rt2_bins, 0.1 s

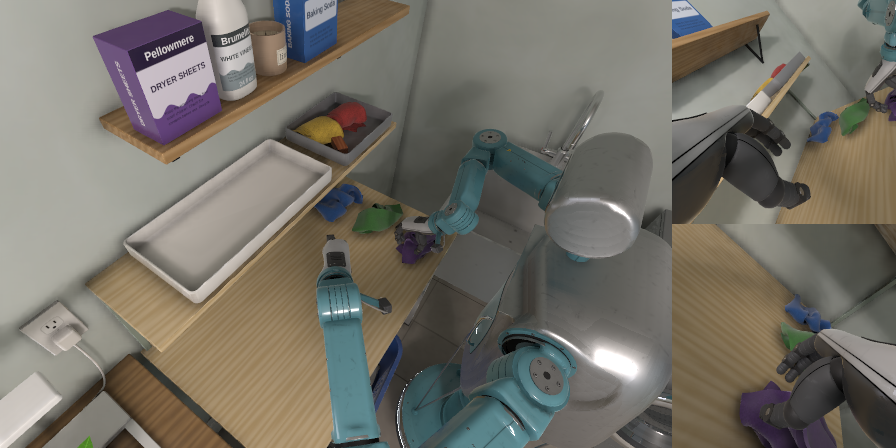R 412 -109 927, 0 0 -100, 99 -16 0, 43, tips 15 18 125, 21 76 125, 4 76 125. L 473 200 1128, 25 -30 -92, -58 71 -39, 51, tips 15 -14 124, 21 -79 126, 4 -80 125. Base. Camera 229 590 1787, 36 -56 -75, -82 -57 3

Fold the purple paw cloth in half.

0 127 129 125 128 128 128 141 128 128 128 128 128 128 128 128 128 126 135 120 128 127 123 120 128 128 128 128 128 128 128 128 128 128 128 128
